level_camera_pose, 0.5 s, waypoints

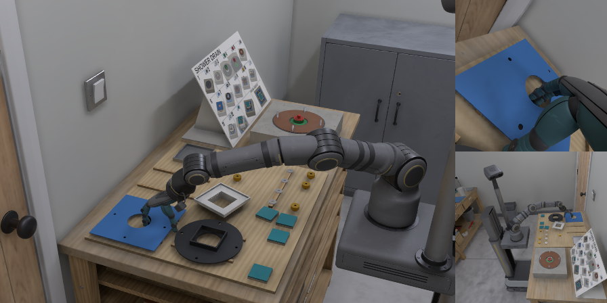R -162 923 1194, 3 100 -2, -93 3 37, 72, tips 13 -3 105, 18 81 106, 3 82 105. Base. Camera 947, 1 50 86, 100 -2 0
R459731549503600498407503537072t500500500i500500500m500500500 B500500500

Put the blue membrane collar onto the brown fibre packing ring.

R459731549503600498407503537058t500508500i500493500m500492500
